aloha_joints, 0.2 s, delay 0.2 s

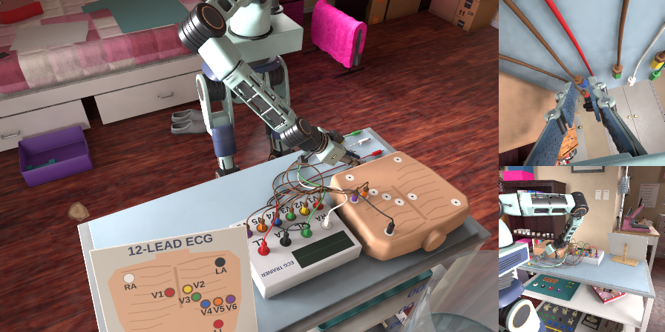R joints 48 84 47 100 -2 26 67, 500 138 34, 8 78 -62, -100 10 -1, 21. Torso joints 422. Base. Camera 1157 -542 860, -65 31 -69, 43 90 0
[0.845, 1.474, 0.817, 1.742, -0.031, 0.461, 1.165, 0.16, 0.422, 0.000, 0.000, 0.000]

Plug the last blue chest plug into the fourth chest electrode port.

[0.846, 1.477, 0.822, 1.743, -0.057, 0.455, 1.190, 0.00, 0.418, 0.000, 0.000, 0.000]
